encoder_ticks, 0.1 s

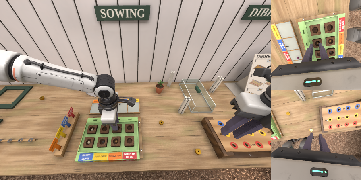R joints 98 85 -89 136 -83 96 67, 299 -330 195, 0 0 -100, -28 -96 0, 27. L joints 100 26 -118 111 91 -65 -8, 389 95 70, 0 0 -100, -100 -1 0, 26. Torso joints 390. Base. Head 0 46. Camera 151 0 560, 69 0 -72, 0 -100 0
3165,3017,1033,3591,1102,3139,2809,27,3188,2344,706,3307,3081,1307,1962,26,390,0,0,2048,2047,2571

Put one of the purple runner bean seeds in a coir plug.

3165,3015,1033,3591,1102,3139,2809,27,3185,2380,716,3236,3111,1289,1781,26,390,0,0,2048,2047,2571
